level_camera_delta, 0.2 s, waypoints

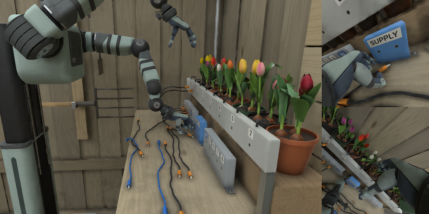R 88 -12 979, 0 100 0, 100 0 6, 81, tips 13 -10 103, 18 89 104, 3 90 105, -11 90 102. L 122 379 957, 35 90 -26, -83 17 -52, 17, tips 14 -19 91, 14 -60 91, 6 -37 62, -8 -34 56. Base. Camera 1198, 0 26 97, 100 1 0

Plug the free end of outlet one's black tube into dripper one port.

R499500501500500500500 L504512495500498500501t500500500i500500500m500500500r500500500 B500500500
